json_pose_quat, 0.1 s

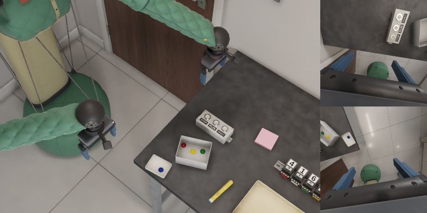R 794 -263 1129, 0 0 -100, 0 -100 0, 110. L 836 297 1015, 0 0 -100, 0 -100 0, 110. Camera 1417 -590 2465, -37 37 -85, 73 69 -2
{"right": {"position": [0.794, -0.263, 1.129], "rotation": [0.000, -1.000, 0.000, 0.000], "gripper": 0.110}, "left": {"position": [0.836, 0.297, 1.015], "rotation": [0.001, -1.000, 0.000, 0.001], "gripper": 0.110}}

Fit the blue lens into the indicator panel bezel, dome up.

{"right": {"position": [0.794, -0.263, 1.130], "gripper": 0.070}, "left": {"position": [0.835, 0.298, 1.015]}}
